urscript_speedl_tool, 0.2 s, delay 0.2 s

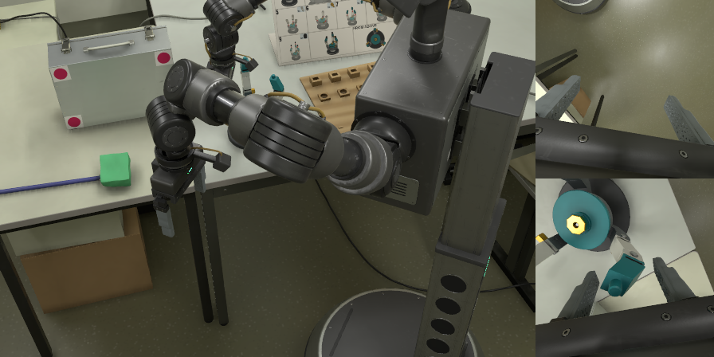R -158 1315 1611, 0 100 0, -11 0 -99, 72. L -187 1011 921, 0 100 0, -42 0 -91, 110. Base. Camera 1494, -2 71 70, 100 3 0

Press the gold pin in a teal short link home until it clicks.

speedl(in_tool([0.011, 0.000, 0.002, 0.01, 0.01, -1.79]), a=5) # right
rq_move(89) # right
speedl(in_tool([0.000, 0.000, 0.000, 0.00, 0.00, 0.00]), a=5) # left
rq_move(0) # left
set_base([0.000, 0.000, 0.00])
